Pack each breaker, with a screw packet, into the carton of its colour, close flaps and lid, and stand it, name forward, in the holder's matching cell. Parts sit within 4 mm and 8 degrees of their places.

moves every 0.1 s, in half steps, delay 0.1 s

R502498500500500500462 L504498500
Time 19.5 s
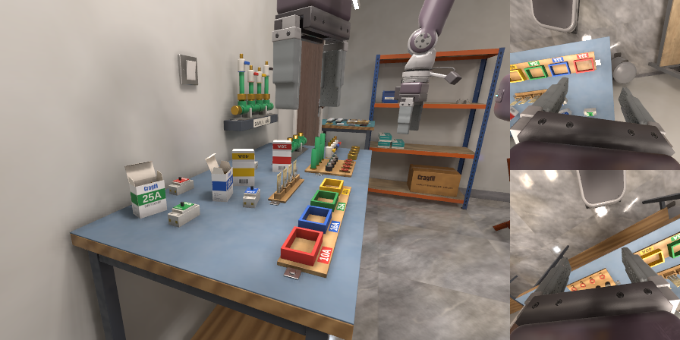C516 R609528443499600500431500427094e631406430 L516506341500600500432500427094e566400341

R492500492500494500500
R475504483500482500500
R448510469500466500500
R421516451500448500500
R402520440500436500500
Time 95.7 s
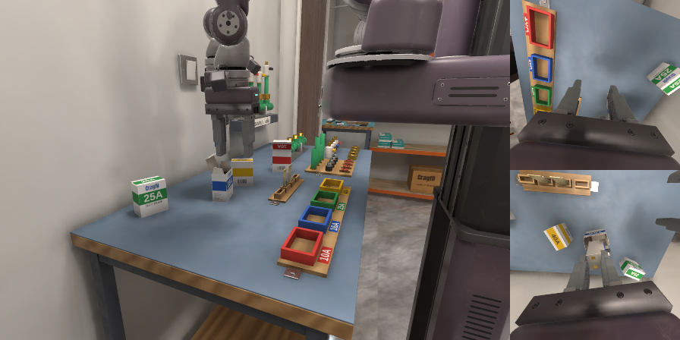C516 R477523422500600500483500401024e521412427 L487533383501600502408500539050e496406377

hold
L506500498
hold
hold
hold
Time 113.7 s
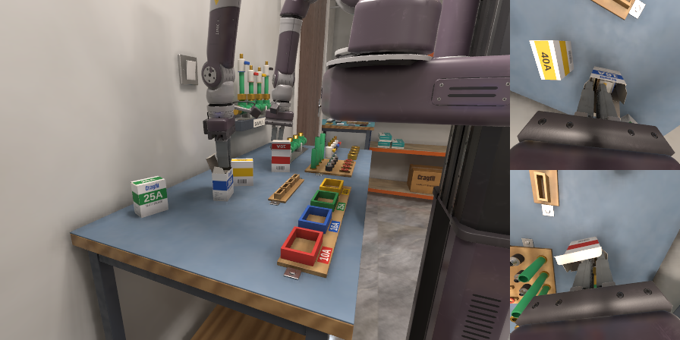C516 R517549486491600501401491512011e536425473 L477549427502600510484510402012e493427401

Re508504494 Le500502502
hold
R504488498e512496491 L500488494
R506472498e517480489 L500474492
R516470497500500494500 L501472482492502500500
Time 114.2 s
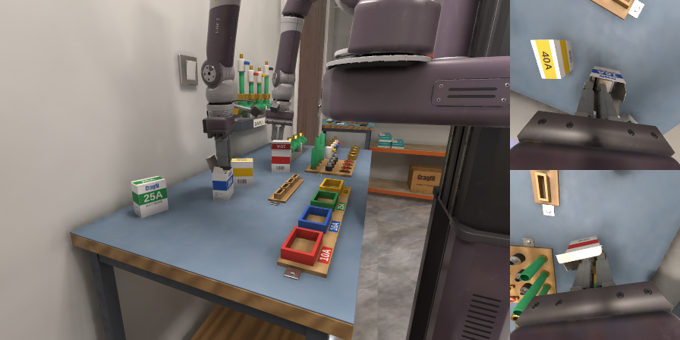C516 R518546486491600501401491512011e539423470 L477547426502600510484510402012e494425400

R530480496499500484500 L500482470482502503500
R528494496499500484500 L498494472482500503500
R514500497 L497498486
hold
R502496496502500498500
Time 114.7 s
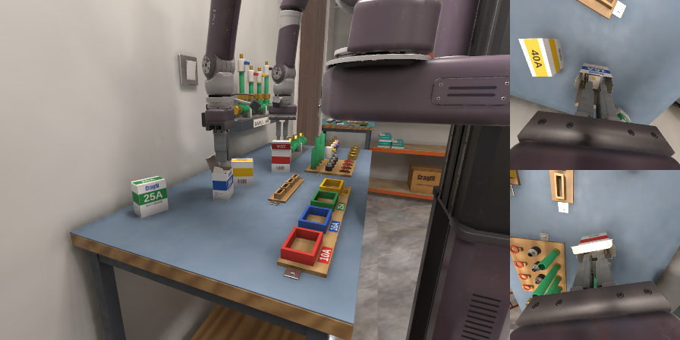C516 R522544486499600500401499512011e536420473 L476544421500600500483500401012e495423400

L502498498
R502498498500500500500
hold
hold
R502498498500500500540 L502498498500500500540
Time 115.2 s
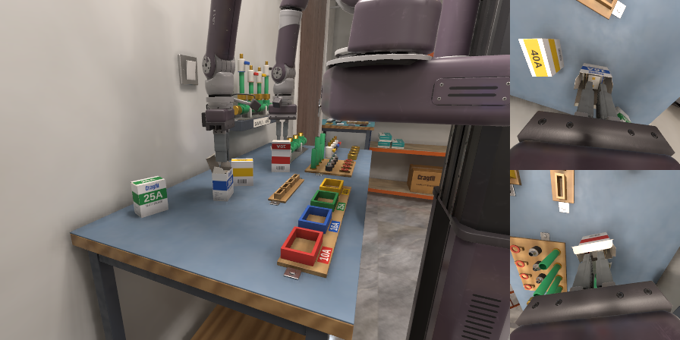C516 R522544486500600501401500512011e536419473 L476544422500600500483500401012e495423400

R502498498500500500540 L502498496500500500540
R500498498500500500540 L502498498500500500540
R500498498500500500540 L500500498500500500540
R502498496500500500536 L500500498500500500536
hold
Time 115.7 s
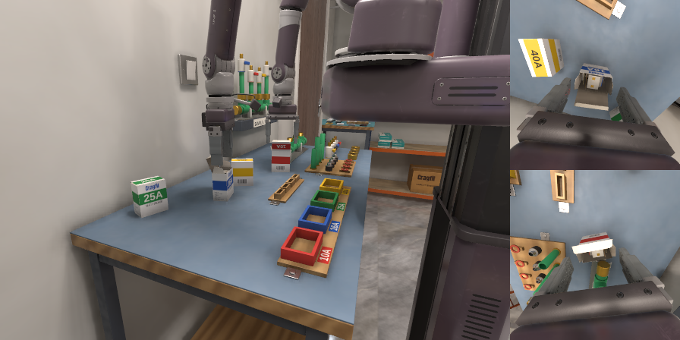C516 R522544486500600500401500512092e536420473 L476544421500600499483499401092e495424400

R500498498
R498506498 L502504498502500502500
R496516498500498500500 L502516500
R496522498 L500524500
R498522500 L500524500
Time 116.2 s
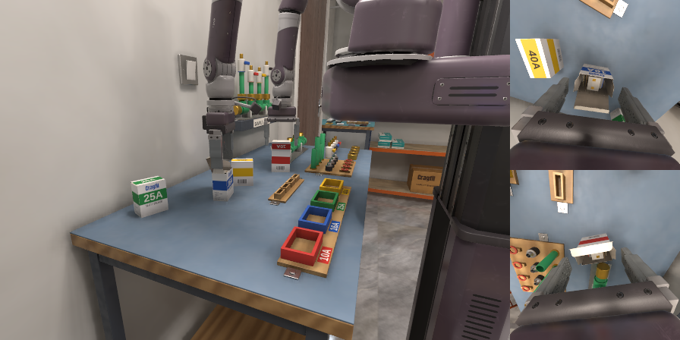C516 R521547486500600500401500511092e534421474 L476547422500600500483500401093e495425401

R502516498 L502516498
R502506498 L502506498
hold
hold
R502498498502500500460 L502498498502500500460
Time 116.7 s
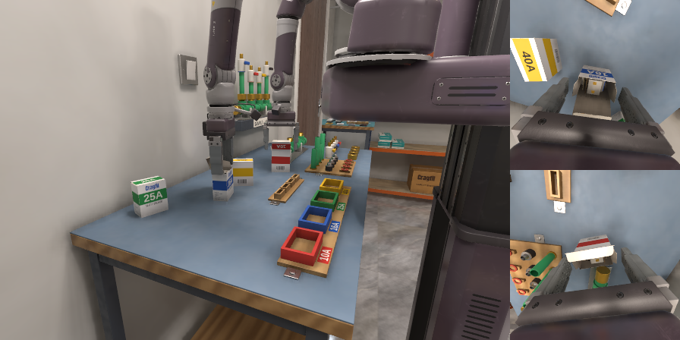C516 R521550486500600500401500511092e533425475 L476550422500600500483500401093e494428402

R500498498502500500460 L500498498502500500460
R500498498500500500460 L500498496500500500460
R502498498500500500490 L502498498500500500480
R502498498500500500491
hold
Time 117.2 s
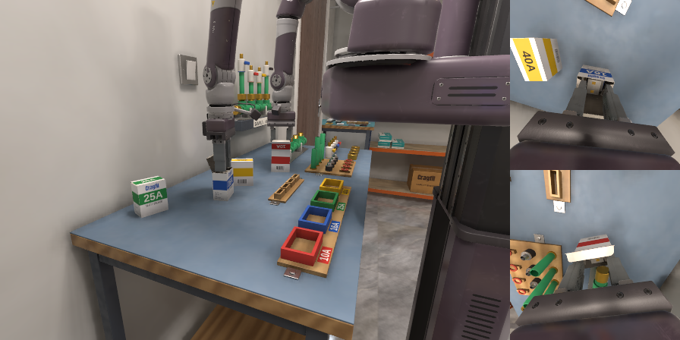C516 R521550486500600501401500511038e533425475 L476550422500600501484501401032e494428402

hold
L500500496
R502498498
R504500498 L500502496500500498500
R504502498 L502504496
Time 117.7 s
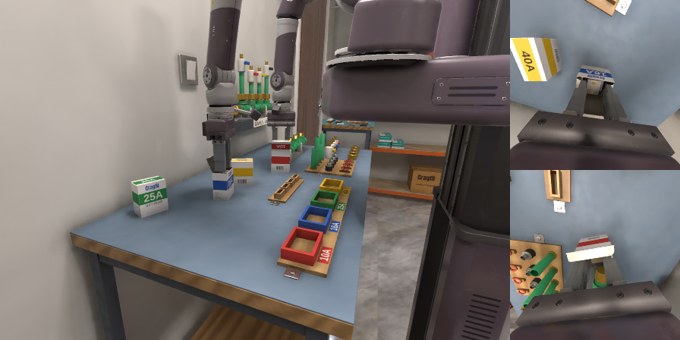C516 R521550486500600501401500511032e533425475 L476550422500600501484501401032e493428402

R502502498
L502502498
hold
hold
hold
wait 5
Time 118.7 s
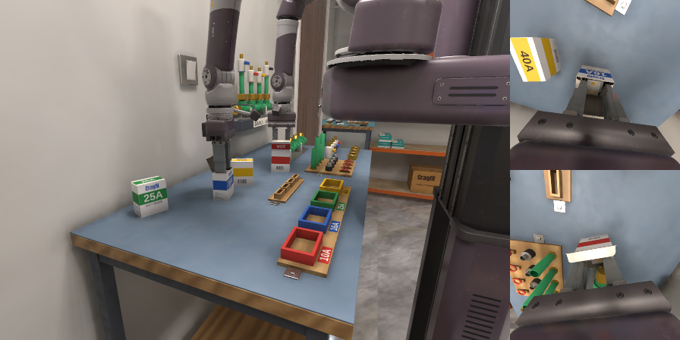C516 R522550486500600501401500511032e533425475 L476551422501600500483501401033e493429402

hold
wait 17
R500484498 L504488498
R500462500 L506466496
R502446498 L502446496
R504442494 L500440496
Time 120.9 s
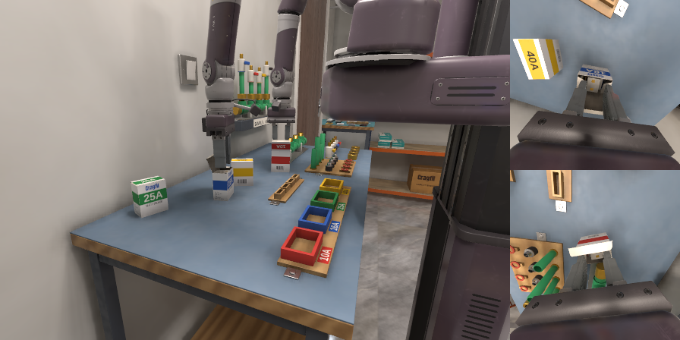C516 R522544486500600501401500511032e536419473 L476544422501600501483501401032e495423400

R501454478 L482454501
R495476454500498500500 L456476505
R492496438 L440496508
R494506436500500500500 L436506508
R497516452 L454518505
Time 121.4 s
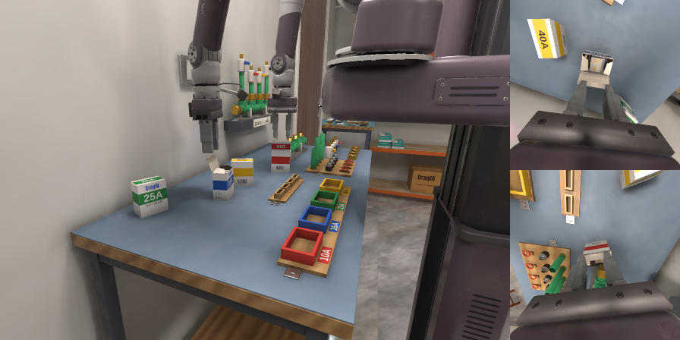C516 R520538476500600501401500510032e536414465 L466538423501600500484501401032e493421396

R500526474 L482526501
R504526500 L506524498
R505512522 L526512496
R506500532 L536500494
R504494532e503498524 L536492494e508492502
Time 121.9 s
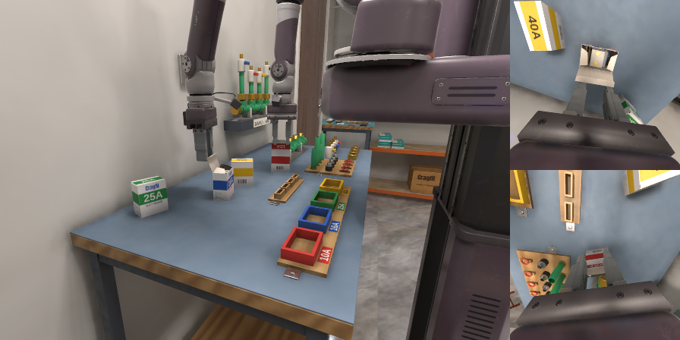C516 R521543476500600501401500510032e533417466 L466543423501600501484501401032e491426398

R504490526e505496518 L530490492
R503488520e509492510 L522488493
R503490514e506494506 L518490495
R503494514e504498506 L518494495
R503500514e502504508 L516500497
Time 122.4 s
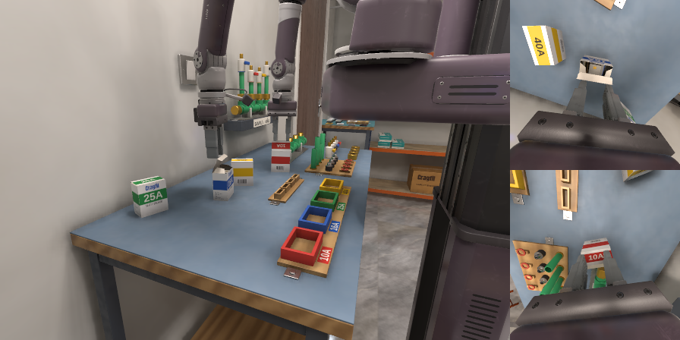C516 R521541481500600501401500510032e535416469 L472541422501600501484501401032e494422398

R503506514e499508510 L516506497
R501510512e497512512 L516510495
R501514510e495516514 L514514495
R502512506e495512510 L510514495
Re494510506
